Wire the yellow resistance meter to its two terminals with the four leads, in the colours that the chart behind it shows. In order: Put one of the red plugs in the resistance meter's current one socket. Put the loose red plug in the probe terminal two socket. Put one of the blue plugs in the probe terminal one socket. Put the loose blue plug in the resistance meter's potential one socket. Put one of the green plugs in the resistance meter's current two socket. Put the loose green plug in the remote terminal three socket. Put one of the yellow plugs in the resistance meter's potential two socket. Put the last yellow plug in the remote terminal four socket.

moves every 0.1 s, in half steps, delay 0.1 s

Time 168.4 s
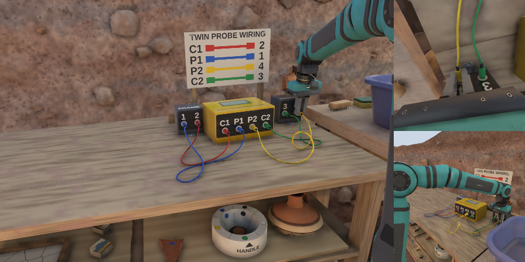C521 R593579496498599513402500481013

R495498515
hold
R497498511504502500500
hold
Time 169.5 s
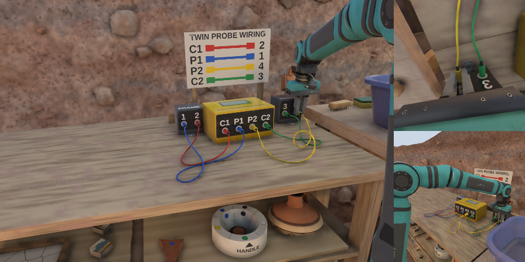C521 R593579497498599513402500482013

hold
hold
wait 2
R499498498500500500511
hold
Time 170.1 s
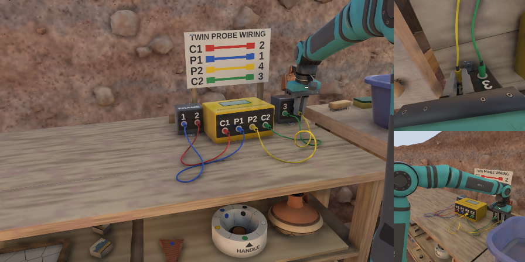C521 R593579497498599514402501482016

hold
hold
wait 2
R501488497
R501478494
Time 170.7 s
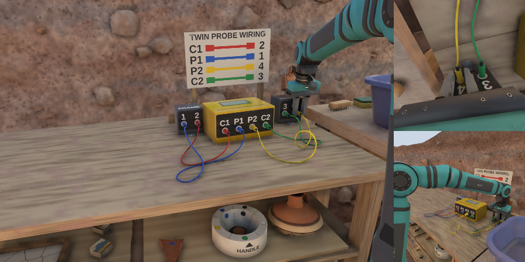C521 R593579497498599514402501482024

R501458487
R504442476
R508420460
R511404441501498502516
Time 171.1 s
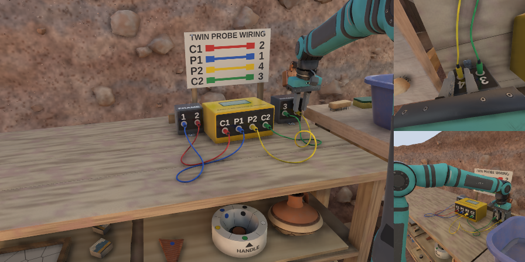C521 R593574496498599514402501482024

R515392422
R518390411500500500527
R518398411
R516410419500500500510
